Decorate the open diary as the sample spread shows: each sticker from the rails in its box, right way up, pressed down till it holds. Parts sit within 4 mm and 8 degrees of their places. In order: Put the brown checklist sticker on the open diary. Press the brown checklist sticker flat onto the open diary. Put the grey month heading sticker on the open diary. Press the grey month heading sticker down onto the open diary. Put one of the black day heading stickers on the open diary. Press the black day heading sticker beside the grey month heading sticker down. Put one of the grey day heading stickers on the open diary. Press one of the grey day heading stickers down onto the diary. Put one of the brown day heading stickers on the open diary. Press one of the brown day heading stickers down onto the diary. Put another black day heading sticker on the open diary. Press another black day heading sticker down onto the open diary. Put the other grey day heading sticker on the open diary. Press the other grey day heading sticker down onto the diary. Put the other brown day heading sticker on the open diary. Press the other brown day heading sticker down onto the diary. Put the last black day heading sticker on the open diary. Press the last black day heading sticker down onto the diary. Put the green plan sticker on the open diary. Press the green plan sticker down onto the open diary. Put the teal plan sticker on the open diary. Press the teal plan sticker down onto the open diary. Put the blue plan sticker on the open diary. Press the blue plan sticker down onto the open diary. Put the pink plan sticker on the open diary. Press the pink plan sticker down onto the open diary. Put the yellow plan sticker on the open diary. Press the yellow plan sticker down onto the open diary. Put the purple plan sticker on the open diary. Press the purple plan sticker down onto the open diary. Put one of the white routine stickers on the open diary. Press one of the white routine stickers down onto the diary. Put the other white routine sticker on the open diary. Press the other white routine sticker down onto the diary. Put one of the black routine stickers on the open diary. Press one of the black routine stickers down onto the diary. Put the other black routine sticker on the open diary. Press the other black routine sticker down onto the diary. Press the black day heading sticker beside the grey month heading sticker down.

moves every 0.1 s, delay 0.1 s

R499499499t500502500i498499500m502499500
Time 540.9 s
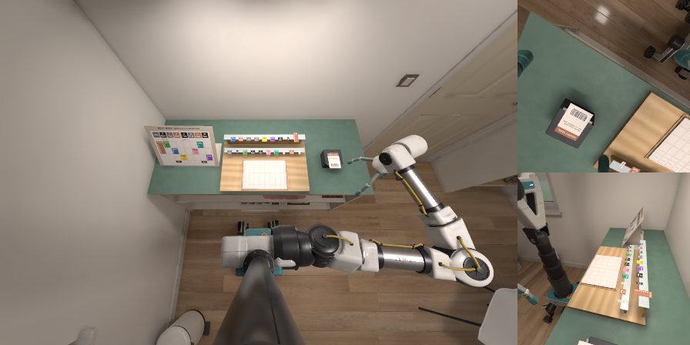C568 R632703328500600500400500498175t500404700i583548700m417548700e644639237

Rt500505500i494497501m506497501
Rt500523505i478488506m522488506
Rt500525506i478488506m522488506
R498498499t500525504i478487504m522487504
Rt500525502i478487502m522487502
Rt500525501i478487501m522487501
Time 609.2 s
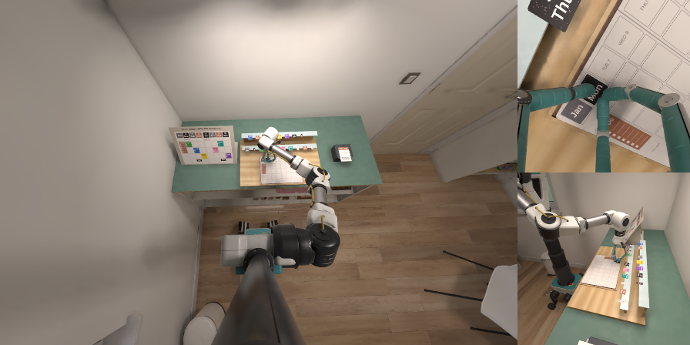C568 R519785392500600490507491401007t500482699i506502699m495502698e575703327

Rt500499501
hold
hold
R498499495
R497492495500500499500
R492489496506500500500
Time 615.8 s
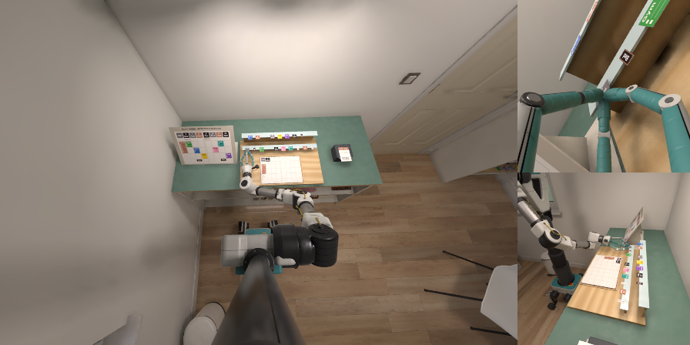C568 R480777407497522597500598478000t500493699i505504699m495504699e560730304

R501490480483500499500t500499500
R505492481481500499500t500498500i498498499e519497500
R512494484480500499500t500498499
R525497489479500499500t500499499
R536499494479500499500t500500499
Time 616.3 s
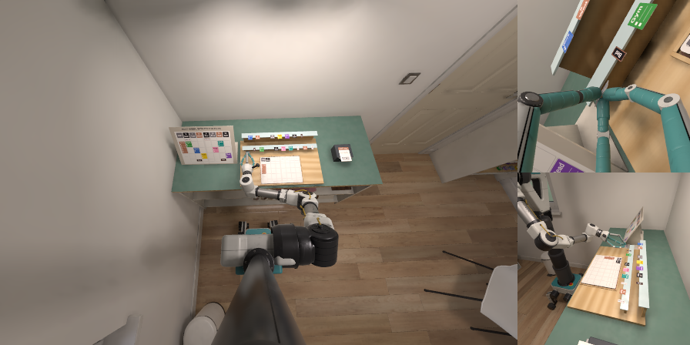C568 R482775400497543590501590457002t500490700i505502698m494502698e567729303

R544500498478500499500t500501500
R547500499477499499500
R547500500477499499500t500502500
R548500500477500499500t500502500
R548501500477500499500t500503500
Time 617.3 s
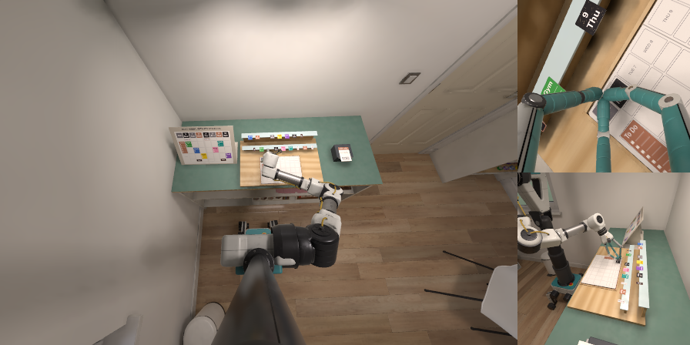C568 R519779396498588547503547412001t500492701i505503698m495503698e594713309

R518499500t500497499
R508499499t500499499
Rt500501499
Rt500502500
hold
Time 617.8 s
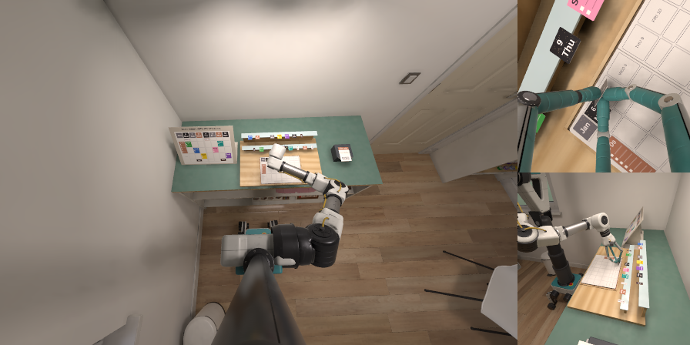C568 R527780395498594534503534406002t500490699i505502698m495502698e597708311

Rt500502501
Rt500503500
Rt500503500
hold
Rt500497499
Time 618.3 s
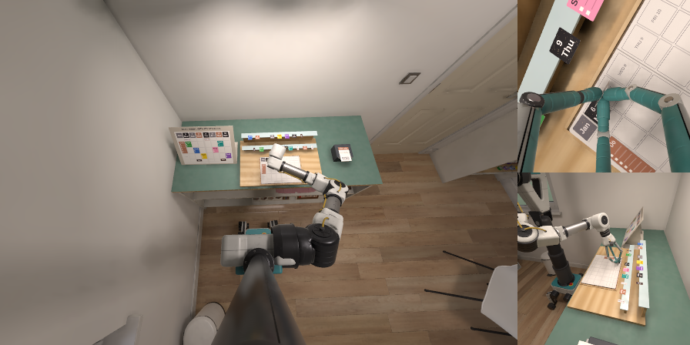C568 R527780395498594534503534406001t500492700i505503698m495503698e597708311

hold
hold
Rt500497499
Rt500496500
Rt500495500
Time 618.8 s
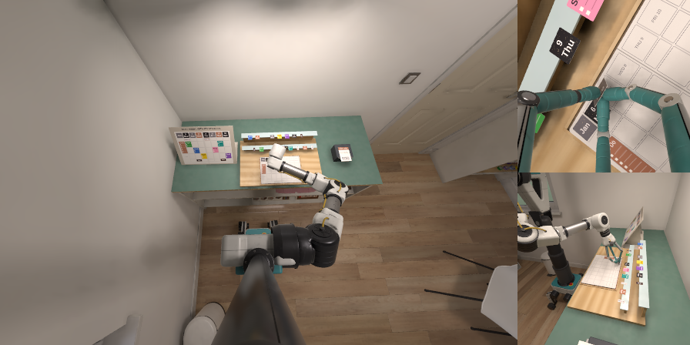C568 R527780395498594534503534406003t500488699i505502698m495502698e597708311

Rt500494501
hold
hold
hold
R500502499497497500500
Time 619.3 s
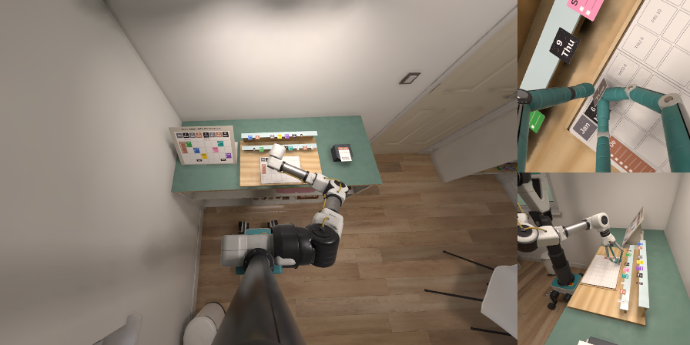C568 R527780395498594534503534406008t500481700i505502698m495502698e597708311

R501505499494496500500
R502506498490496499500
R501505497487498499500
R500503497485499499500
R499501498485499499500
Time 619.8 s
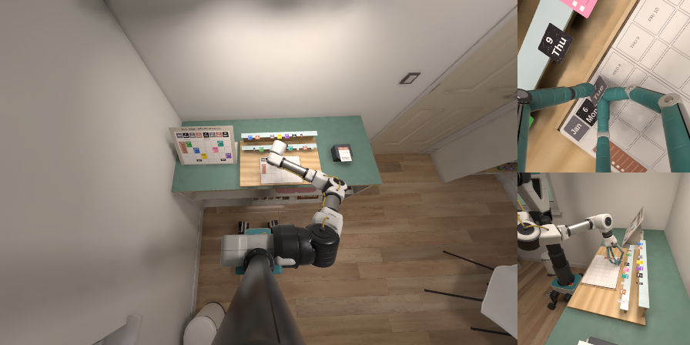C568 R527783394498597523507523403008t500481700i505502698m495502698e595707313

R499502498484500499500
R499502498485500499500
R499503498485500498500
R499503499487500499500
R499504499488500499500
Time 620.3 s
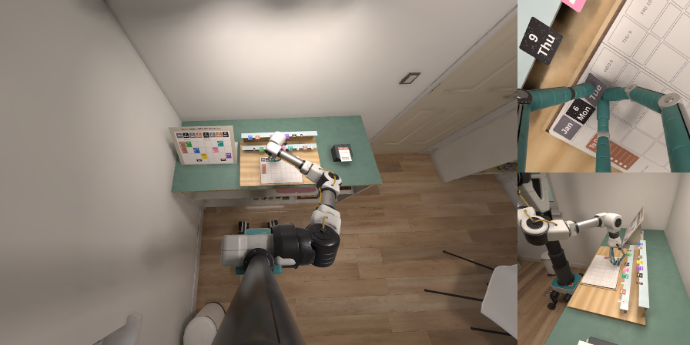C568 R528784392499600502508502400008t500480700i505502698m495502698e588704320

R499505499490500499500
R499508499491500499500m504498499
R499506500493500499500m503499499
R499507497
hold
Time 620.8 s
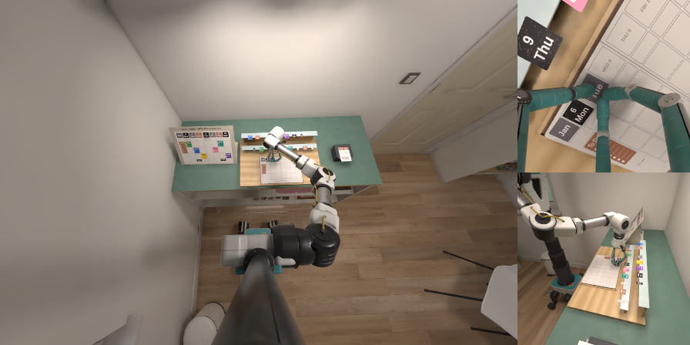C568 R528785393500599490507490401007t500482699i506502698m495502698e581702325

hold
hold
R499498495
R498489495
R493482494505500500500
R488477495514500500500
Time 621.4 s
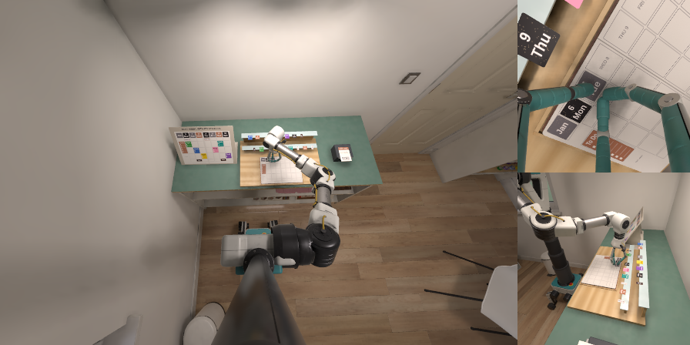C568 R528784391500599488508488401008t500480700i506502698m495502698e581701325

R484476493520500501500
R481477492523500501500
R480477493524501502500
R479479493524501502500
R479480496524501502500
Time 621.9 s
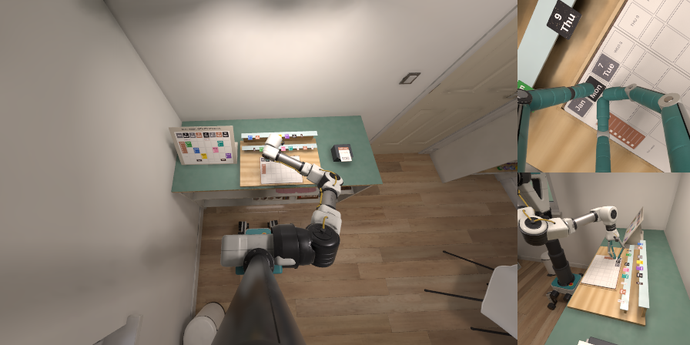C568 R521775391499599517507517402008t500480700i506502698m495502698e590703320

R478482499524500502500
R479485504524500501500
R480489510525501502500
R482494514525501502500
R483498517525501502500
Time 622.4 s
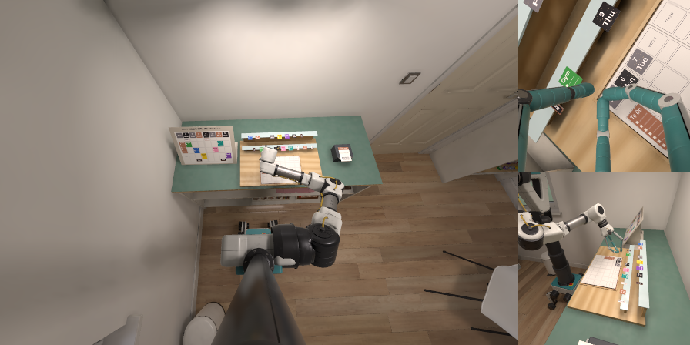C568 R513768395498587549505549413008t500480700i506502698m495502698e593708314

R485501519525500501500
R485502520525500501500
R486503520525500501500
R486502521525501502500
R486503521525501502500
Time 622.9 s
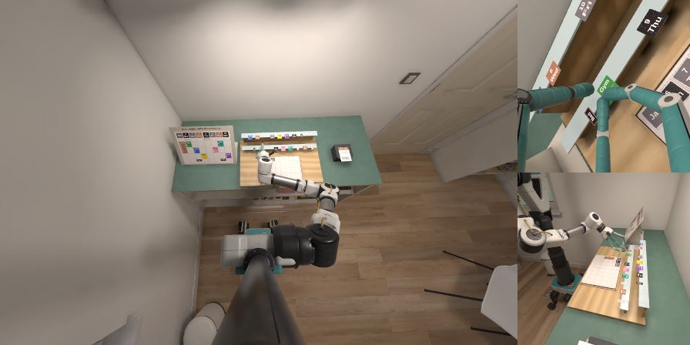C568 R507768406497566575503575434008t500480700i506502698m495502698e590715309

R486503522525500502500
R485504521525500501500
R486504521525500501500
R486504520524500501500
R487503518521500501500
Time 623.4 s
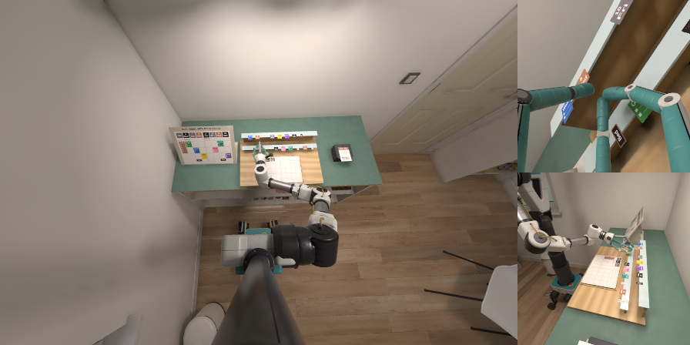C568 R502767416497536593501593464008t500480700i506502698m495502698e582723305

R491502512515500501500
hold
R498499501
hold
hold
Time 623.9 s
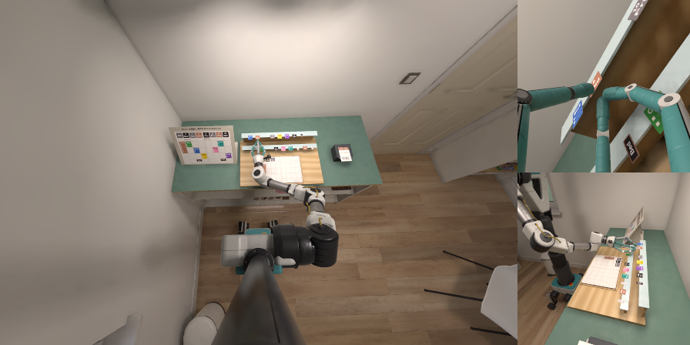C568 R500767421497521598500598479008t500480700i506502698m495502698e575725305

R499499504
R499500509
R499499513
R498499513
R498497509
R499497505
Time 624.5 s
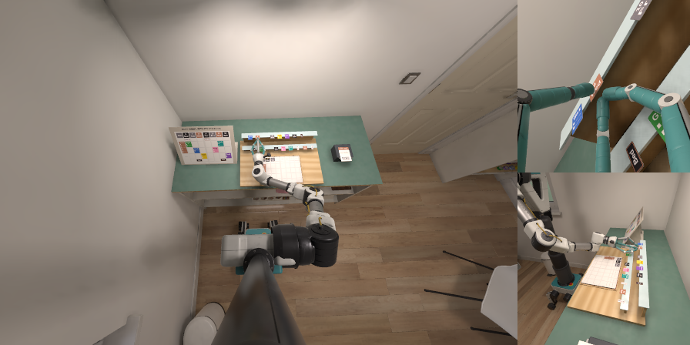C568 R499767424497521598500598479008t500480700i506502698m495502698e573725307

R500497502
hold
R499498500
hold
hold
hold
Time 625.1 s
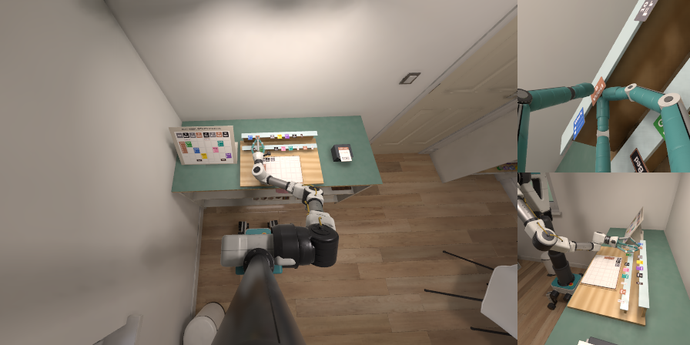C568 R499767426497521598500598479008t500480700i506502698m495502698e573724308

Rt500502501
hold
Rt500503501
Rt500505500
Rt500505499
Rt500506499
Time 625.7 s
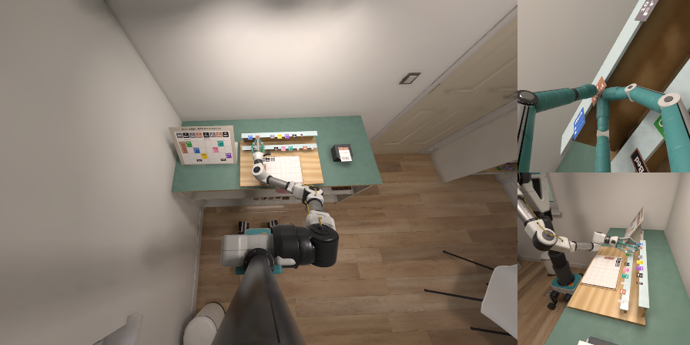C568 R499767426497521598500598479004t500485701i506502698m495502698e573724308

Rt500505499
Rt500504500
Rt500505499
Rt500506499
Rt500507498
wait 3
Rt500506498
hold
Rt500505498
hold
R499499499
R499497499
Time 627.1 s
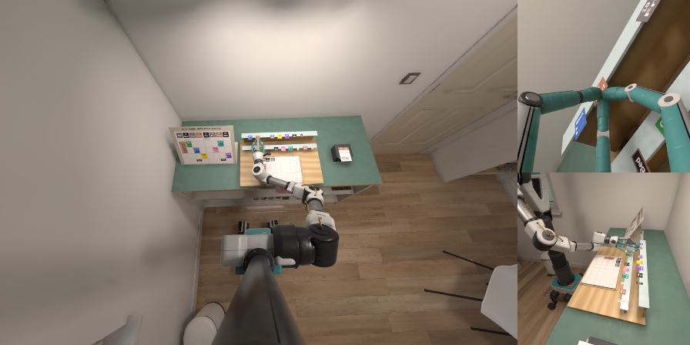C568 R499767426497521598500598479001t500491700i506502698m495502698e573724308

R499494499t500505498
R500491499
R500489496498499500500
R500487491495500500500
R500486486490500499500t500502499
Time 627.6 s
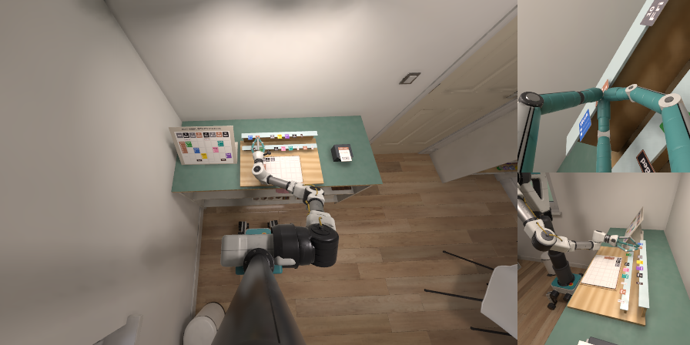C568 R500764426496522598500598478000t500492699i505503699m495503698e574724308

R500487481485500499500t500501500
R502490478481500499500t500501501
R505494477480500499500t500500501
R511497475479500499500
R520500473479500499500e527486502
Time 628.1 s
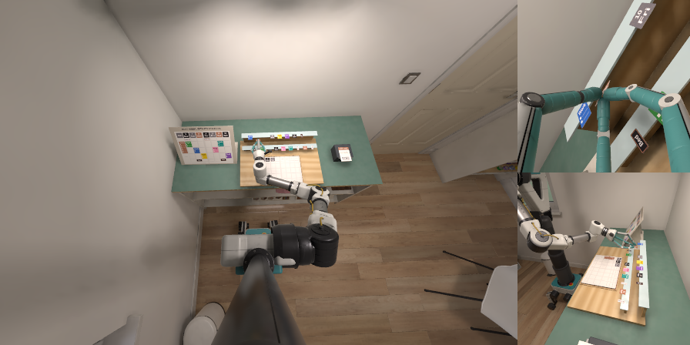C568 R501762418497543590501590457001t500491700i506503699m495503698e580722307

R528501471478500499500t500501499
R533503469478500499500
R535504470477500499500t500500498
R536508472477499499500t500500499
R537512477476499498500
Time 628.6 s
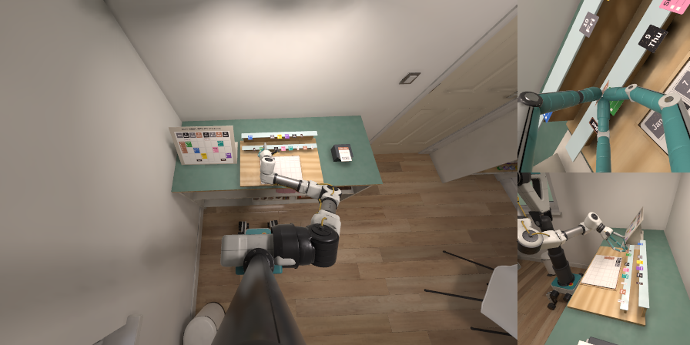C568 R513765405497568573501573432001t500491699i506503698m495502698e592716307

R538517483476499498500t500501500
R538521489476500499500t500502501
R538524492477500499500t500503501
R535523495479500499500
R529519496482500499500
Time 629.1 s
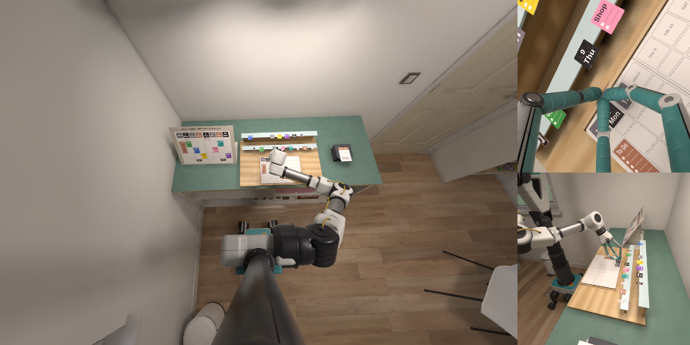C568 R529775398497588547503548412001t500491700i506503699m495503698e602708307

R521514497487500499500t500502499
Rt500501498
R504502498496500500500t500499499
hold
hold
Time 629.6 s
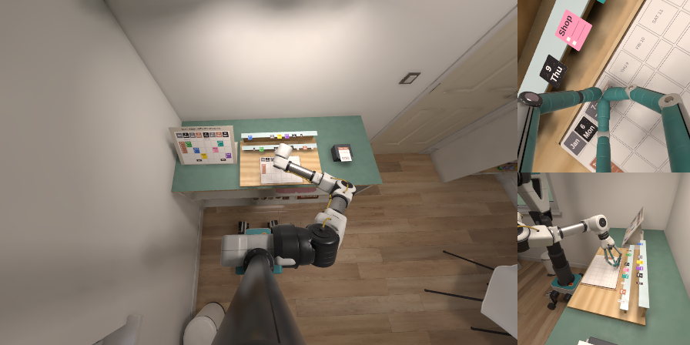C568 R535780396498594534504534406001t500491699i506503698m495502698e604704309

hold
Rt500497499
hold
hold
Rt500495500
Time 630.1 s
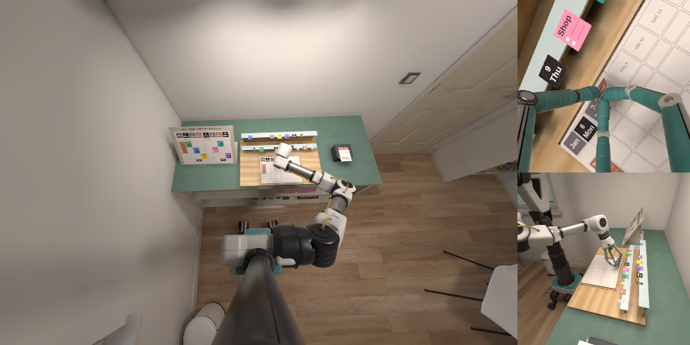C568 R536780396498594534504534406003t500488699i506502698m495502698e603704309

Rt500494501
Rt500494501
hold
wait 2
R500502499498498499500
R502505498494497499500
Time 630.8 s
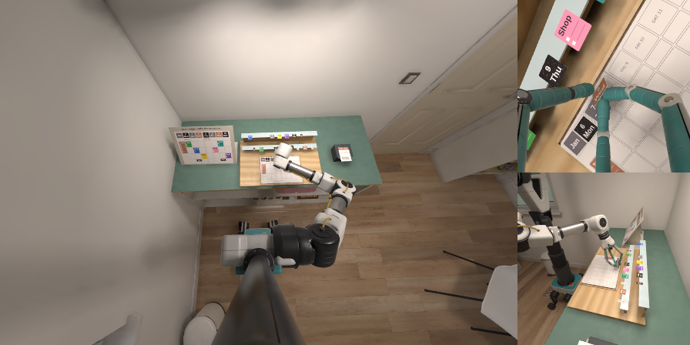C568 R535780396498594534504534406008t500480699i506502698m495502698e603704309

R502506497490497499500
R501505497487498499500
R500503497486499499500
R499502497485499499500
R498502498485500499500
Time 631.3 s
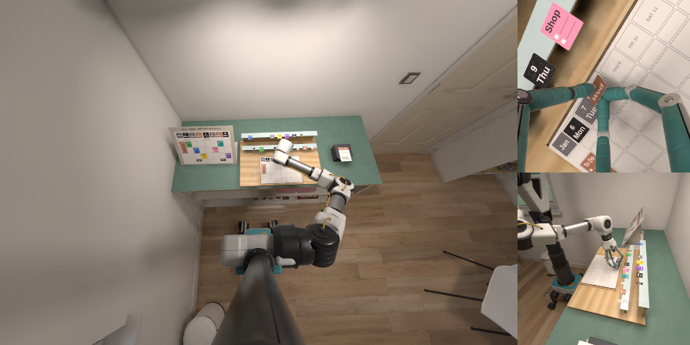C568 R536783394498598521507521402008t500480699i506502698m495502698e601702313

R499503498485500499500
R499503499486500499500
R499503499486500499500
R499504499488500499500
R498506499489500499500
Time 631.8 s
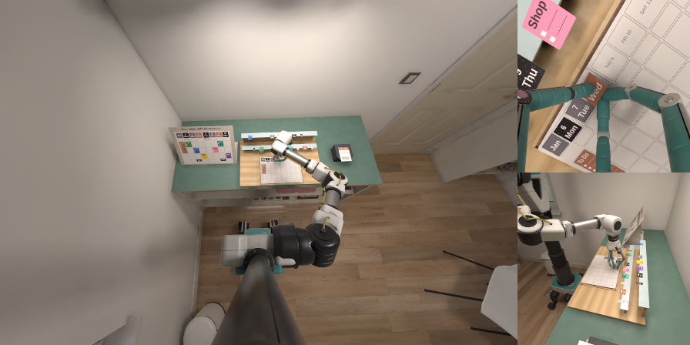C568 R536784393499600501507501400008t500480699i506502698m495502698e593700320

R499507500491500499500
R498506499493500499500
R499507497
R499507495
hold
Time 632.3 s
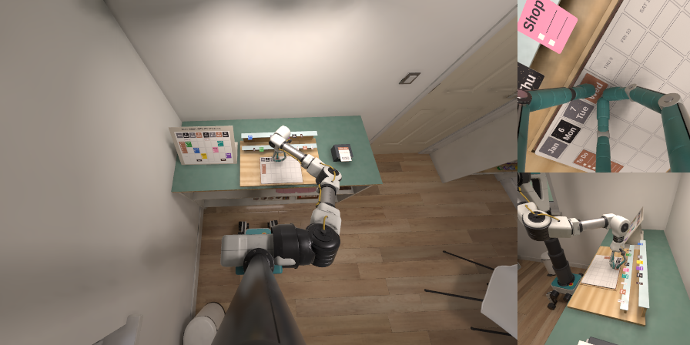C568 R537785393500599489507489401007t500482698i506502698m495502698e587699325

hold
Rt500499501
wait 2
R499499496
R499492496
R499490497504500500500
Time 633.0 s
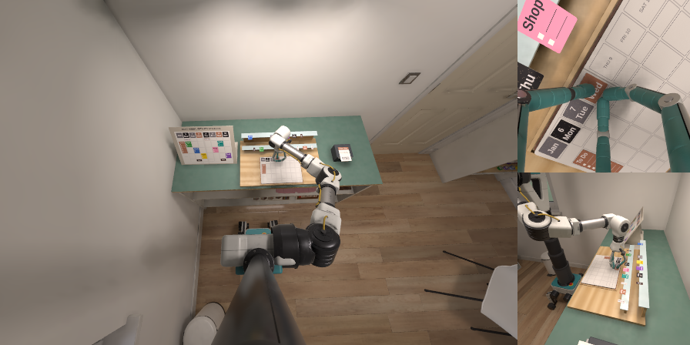C568 R537785393500599489507489401007t500481698i506502698m495502698e587699325

R499489499510500500500
R499492499517500501500
R498494499521500501500
R498497499523500501500
R497497500524501502500
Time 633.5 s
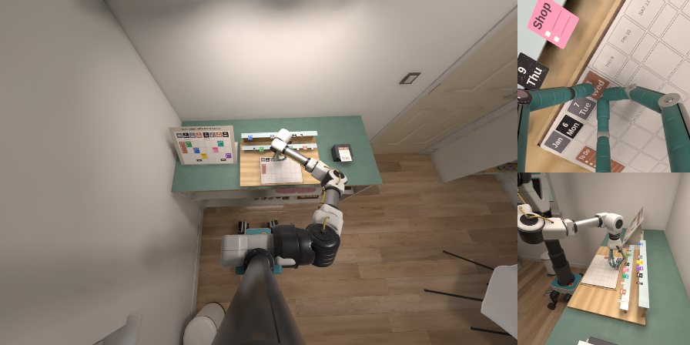C568 R537783393500600504507504400008t500480699i506502698m495502698e594700319

R497499500525501502500
R497499500525501502500
R497499500525500502500
R497499500525500502500
R497500500525500502500
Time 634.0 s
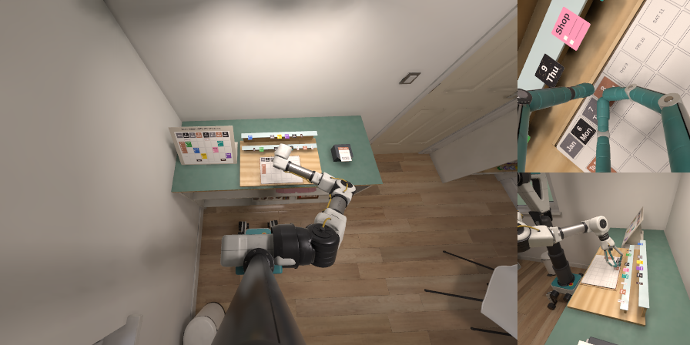C568 R536782396498593537505537407008t500481699i506502698m495502698e604705308

R497500500525501501500
R497501501525501501500
R497501501525501501500
R497502501525500501500
R497501501525500502500
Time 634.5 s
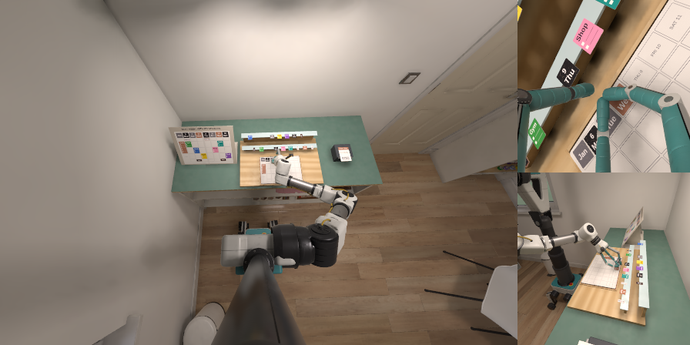C568 R535781399497575566504566425008t500481699i506502698m495502698e607712296

R497501502525500502500
R497501502525500502500
R497502502525500501500
R497503502525500501500
R497503503526500501500
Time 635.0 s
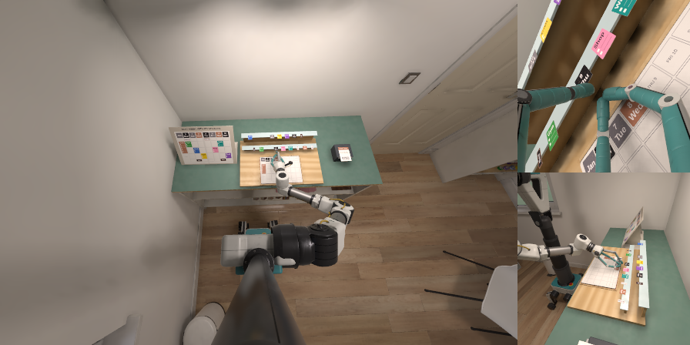C568 R534780402497549587501587452008t500481699i506502698m495502698e605721286

R497503502524500501500
R497502501518500501500
hold
hold
hold
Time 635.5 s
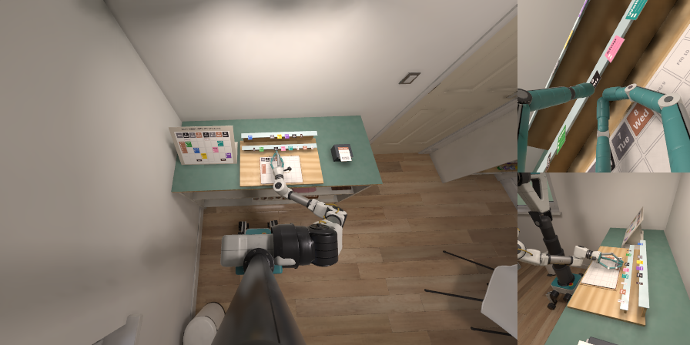C568 R533780404497522598500598478008t500481699i506502698m495502698e599727282

hold
hold
R499499505
R499499510
R499499513
R499498512
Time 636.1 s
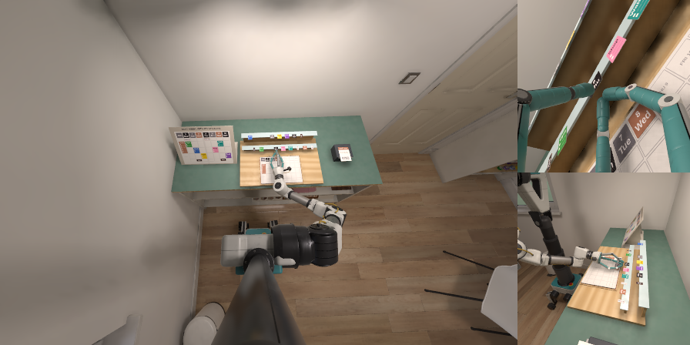C568 R533780405497521598500598479008t500481699i506502698m495502698e598727283

R499497509
R498496506
hold
hold
hold
